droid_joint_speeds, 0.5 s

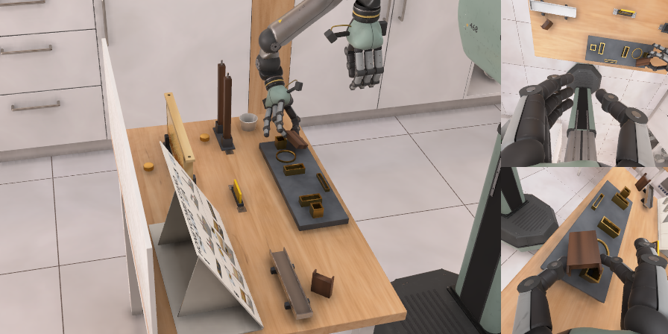R joints 61 53 -103 53 -49 58 57, 483 -356 68, -6 78 -62, 80 41 44, 44, tips 0 -32 145, 23 81 144, 0 29 147, -23 88 140. L joints 134 11 -114 101 -68 39 -92, 484 20 461, 0 0 -100, 0 -100 0, 34, tips 0 27 145, 23 -25 147, 0 -25 147, -23 -25 147. Torso joints 851. Base. Camera 1205 1333 1266, -27 -76 -59, -95 31 3

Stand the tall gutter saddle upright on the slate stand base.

[0.15, 0.23, 0.11, 0.55, 0.00, -0.33, -0.18, 0.77, 0.000, 0.000, 0.000, 0.000, -0.005, 0.002, 0.000, 0.000, 0.000, 0.000, -0.009, 0.005, 0.00, 0.00, 0.00, 0.00, 0.00, 0.00, 0.00, 0.73, 0.000, 0.000, 0.000, 0.000, 0.000, 0.000, 0.000, 0.000, 0.000, 0.000, 0.000, 0.000, 0.000, 0.000, 0.000, 0.000]
